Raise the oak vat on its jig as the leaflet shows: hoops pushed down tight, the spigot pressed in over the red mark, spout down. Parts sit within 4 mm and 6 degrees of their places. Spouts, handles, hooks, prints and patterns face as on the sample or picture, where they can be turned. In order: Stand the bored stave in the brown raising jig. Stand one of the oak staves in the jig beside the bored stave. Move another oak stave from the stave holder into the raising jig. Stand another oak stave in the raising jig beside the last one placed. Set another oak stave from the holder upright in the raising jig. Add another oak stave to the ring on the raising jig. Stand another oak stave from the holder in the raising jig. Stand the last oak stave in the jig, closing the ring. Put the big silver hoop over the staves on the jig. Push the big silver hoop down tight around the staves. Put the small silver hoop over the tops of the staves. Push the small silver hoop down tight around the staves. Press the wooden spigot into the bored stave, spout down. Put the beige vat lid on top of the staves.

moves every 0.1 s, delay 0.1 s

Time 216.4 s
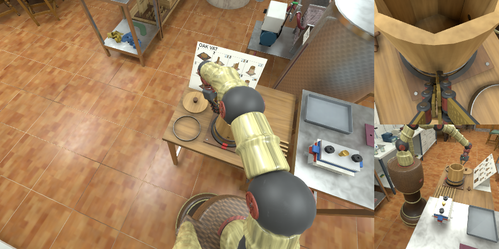C564 R542720376530592474435500424000e534598306

R501515498
R501515498
R501513497
R501508497
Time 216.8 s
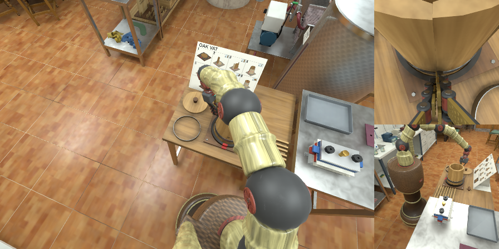C564 R542726376530592475435500424000e534602308

R502506496
hold
R502505496500500501500
hold
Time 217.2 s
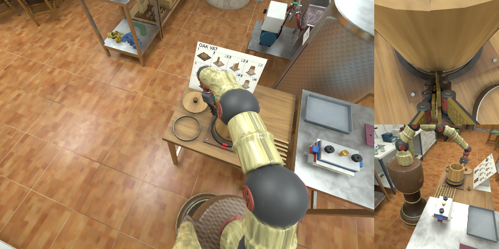C564 R542727377530592474435500424000e534603309

R502503496
R500494498
R495485500501500501530
R484479503504500505500
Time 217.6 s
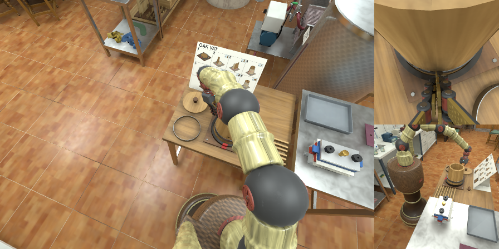C564 R541726377530592474435500424000e534601308

R473480503508501510500
R467488501510501513500
R466495500511501515500
R465500500511500516500
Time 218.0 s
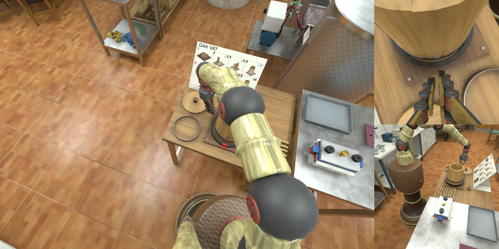C564 R530720378516597484434499425013e534592302

R465501501511500516500
R465501500511500516500
R465500499511501517500
R467500497512501517500
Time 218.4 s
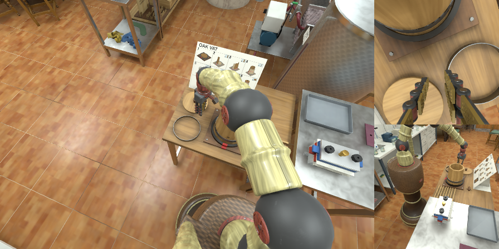C564 R516721379494600500434496425030e534587295

R469500494512500516500
R471500491511500516500
R473500487511501517500
R477500477511501517500
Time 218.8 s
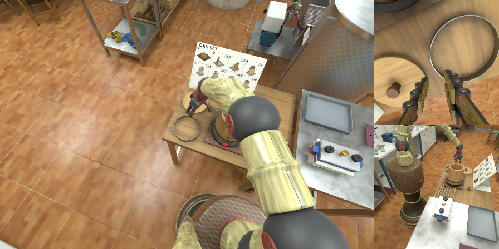C564 R503722377473595516434494425030e536585287

R480500466511500516500
R481500456511500513500e505508458
R480501451509501511500
R480502450507501509500
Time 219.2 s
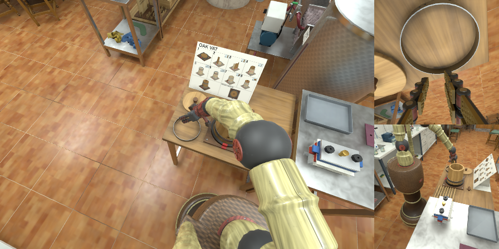C564 R494722363455584531435493425030e538587268

R481501454506500507500
R485501463504500505500
R490501474502500504500
R495500486
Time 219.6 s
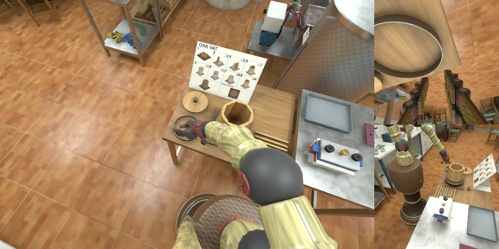C564 R487723347449577538434493425030e537585260

R498499495500500501500e497497507
R500497499e498497507
Re498499505
hold
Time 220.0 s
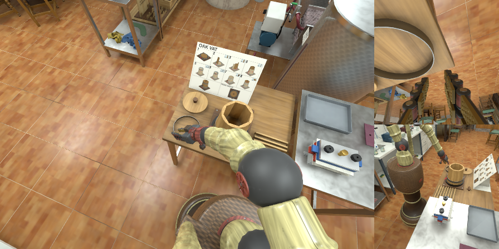C564 R486724344448576538434492425030e537585261

hold
R500508499
R500519499
R500527498
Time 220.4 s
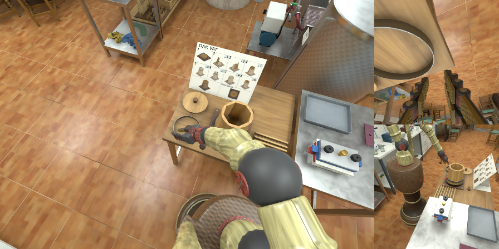C564 R486727345448576538435492425030e536587264

R501527498
R501524498
R501518498
R501508498
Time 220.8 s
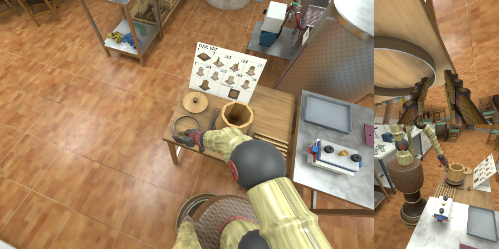C564 R486738344447576537435492425030e535594269

hold
R500498499
R500499499500500500470
hold
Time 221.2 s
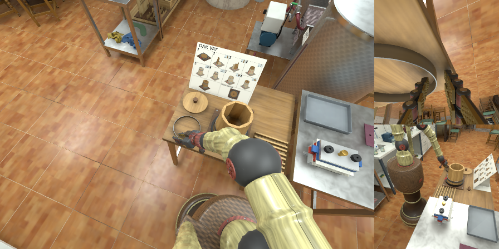C564 R486740344448576538434492425030e535595270

hold
hold
hold
hold
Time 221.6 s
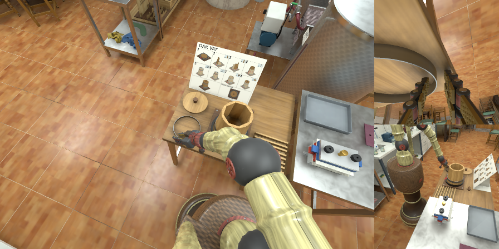C564 R486740344447576537435492425024e535595270

hold
hold
hold
hold
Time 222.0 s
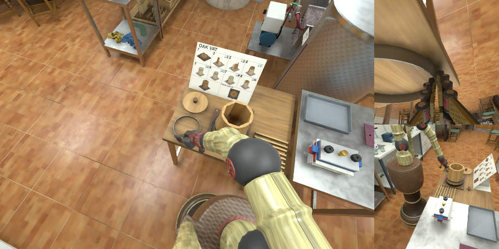C564 R486740344447576537435492425002e535595270

hold
hold
hold
hold
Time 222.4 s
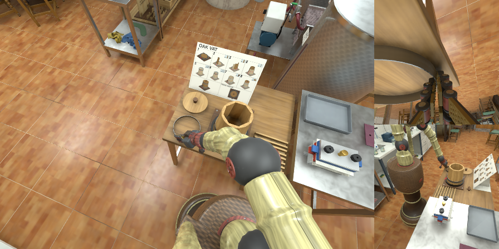C564 R486740344447576537435491425001e535595270

R501487499
R501475498
R504461496501501500500
R507455493501502500500
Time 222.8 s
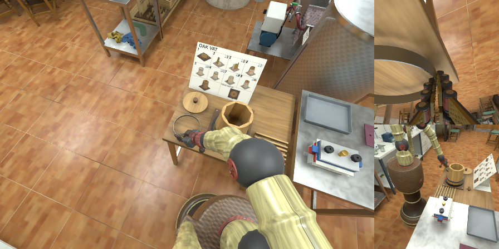C564 R487734343448576538434492425001e536588266

R511450491500504500500
R513449489500504499500
R514449488500504499500
R514449488500505500500
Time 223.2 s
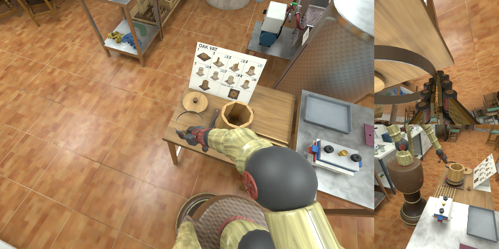C564 R491714340450576541430493429001e539572254

R515449489500505500500
R515449489500505500500
R517450490499505500500
R522452491499505500500
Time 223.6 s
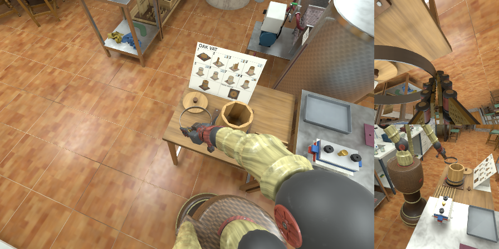C564 R497694336453576545425492435001e543556241

R530458496500505499500
R539467501500506499500
R546480506500506500500
R550491511500506500500
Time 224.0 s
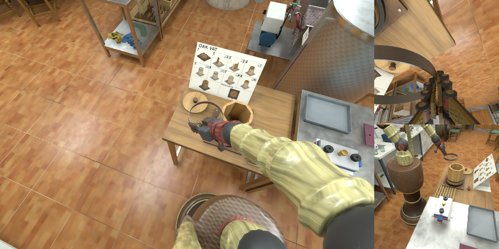C564 R511679335457577548420492441001e546546234

R551499514501506499500
R550502515501506499500
R549504513501506499500
R546503513501505499500
